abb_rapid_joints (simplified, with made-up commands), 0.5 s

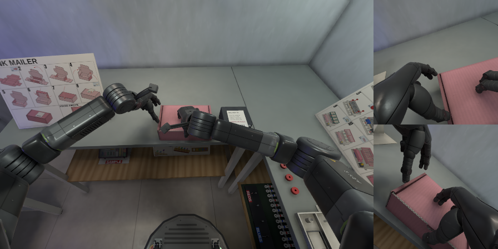R joints 55 23 -74 106 15 -75 67, 491 13 861, 17 10 -98, 96 21 18, 76, tips 15 1 125, 24 92 125, 6 92 126, -10 40 66, -21 39 59. L joints 53 40 -58 101 40 -64 69, 550 128 884, 4 -37 -93, -99 -13 1, 86, tips 15 4 124, 24 -97 125, 6 -97 126, -10 -40 66, -22 -39 60. Torso joints 300. Base. Head 0 50. Camera 86 1 1384, 62 0 -79, 0 -100 0
T_ROB_R: MoveAbsJ [55.0,22.5,-74.0,105.9,15.4,-74.7,67.1], v10, fine, tool0;
T_ROB_R: g_MoveTo 75.7;
T_ROB_R: Set_thumb [14.8,1.3,124.6];
T_ROB_R: Set_index [24.0,92.0,125.3];
T_ROB_R: Set_middle [6.3,91.9,125.5];
T_ROB_R: Set_ring [-9.7,40.2,66.0];
T_ROB_R: Set_little [-21.4,39.1,59.2];
T_ROB_L: MoveAbsJ [52.8,39.7,-57.9,100.7,39.5,-63.7,68.7], v10, fine, tool0;
T_ROB_L: g_MoveTo 85.7;
T_ROB_L: Set_thumb [15.0,3.6,124.2];
T_ROB_L: Set_index [24.0,-97.2,125.4];
T_ROB_L: Set_middle [6.1,-96.9,125.5];
T_ROB_L: Set_ring [-9.6,-40.1,65.8];
T_ROB_L: Set_little [-21.6,-38.6,59.7];
Set_torso [300.4];
Set_base [0.0,0.0,0.0];
Set_head [-0.1,49.9];

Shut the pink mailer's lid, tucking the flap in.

T_ROB_R: MoveAbsJ [55.0,30.3,-74.0,119.5,8.3,-79.7,71.2], v150, fine, tool0;
T_ROB_R: g_MoveTo 51.6;
T_ROB_R: Set_thumb [14.8,12.7,124.7];
T_ROB_R: Set_index [24.0,78.1,125.3];
T_ROB_R: Set_middle [6.3,76.0,125.3];
T_ROB_R: Set_ring [-9.7,40.2,65.7];
T_ROB_R: Set_little [-21.2,39.1,58.9];
T_ROB_L: MoveAbsJ [60.2,40.7,-58.1,97.8,54.8,-64.0,49.7], v100, fine, tool0;
T_ROB_L: g_MoveTo 59.7;
T_ROB_L: Set_thumb [15.2,-11.0,124.3];
T_ROB_L: Set_index [24.0,-83.4,125.4];
T_ROB_L: Set_middle [6.1,-83.5,125.5];
T_ROB_L: Set_ring [-9.7,-40.2,65.0];
T_ROB_L: Set_little [-21.4,-38.6,59.7];
Set_base [-0.1,0.0,0.0];
Set_head [-0.3,49.9];
